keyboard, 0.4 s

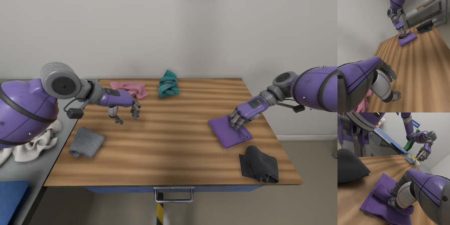R 288 469 319, -16 99 -5, -94 -17 -30, 4, tips 15 35 125, 21 53 127, 7 53 127, -13 47 121. L -146 380 292, 0 100 0, -86 0 -51, 35, tips 15 -22 124, 21 -72 125, 4 -71 126, -12 -72 122. Base. Head 0 50. Camera 1302, 0 77 64, 100 0 0

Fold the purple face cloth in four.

R> d8 w2 x4
